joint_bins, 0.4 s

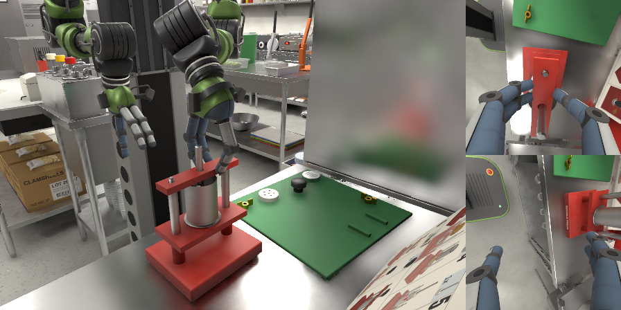R joints 1 -44 137 0 -108 0, 224 -226 1037, 43 -1 -90, 90 -3 43, 126, tips 0 -75 146, 12 74 147, -12 74 147. L joints -52 23 79 -31 -77 -126, 476 -197 1069, -1 -3 -100, 100 3 -1, 28, tips 0 23 145, 12 -23 146, -12 -22 147. Torso joints 845. Camera 897 -526 1307, -68 62 -39, 67 74 -1

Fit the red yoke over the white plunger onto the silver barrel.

128 128 128 128 128 128 255 128 128 128 128 128 128 128 128 128 128 128 127 128 129 129 27 128 130 129 128 127 128 128 127 128 128
